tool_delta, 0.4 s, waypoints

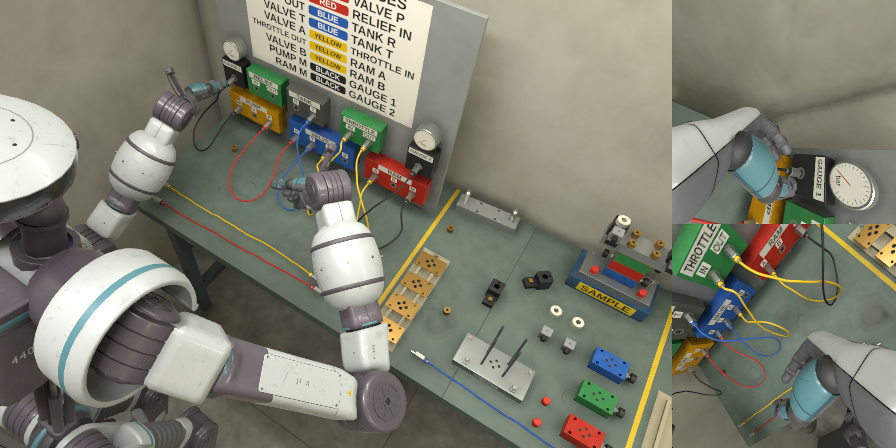R -119 1041 875, -81 35 47, 47 87 16, 16, tips 21 33 153, 23 83 155, 8 54 93. L -343 1037 1277, 67 19 72, 65 -61 -45, 38, tips 21 -29 153, 34 -87 155, 9 -87 154. Base. Camera 2067, 1 80 59, 100 -2 0

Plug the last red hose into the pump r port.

R500500500500500500501t500500500i500500500m500500500 L497498527493500466499t500500500i500500500m500500501 B500500500
